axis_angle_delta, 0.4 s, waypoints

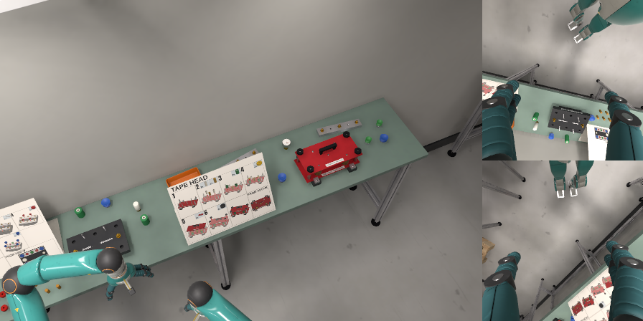R 367 -123 1190, 0 0 -100, 11 99 0, 126, tips 0 -75 146, 12 74 147, -12 74 147. L 370 160 1208, 1 1 -100, -81 59 0, 126, tips 0 75 145, 12 -74 147, -12 -74 147. Base. Camera 82 -394 2639, 51 21 -83, 34 -94 -4

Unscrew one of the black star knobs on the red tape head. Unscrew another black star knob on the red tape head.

right position: 0.1 -0.1 0.0; rotation: 0.75 0.43 0.51 0.2; thumb: 0.0 0.0 0.0; index: 0.0 0.0 0.0; middle: 0.0 0.0 0.0
left position: 0.1 -0.1 0.0; rotation: 0.56 0.83 0.02 0.1
base: 1.1 -1.5 0.7
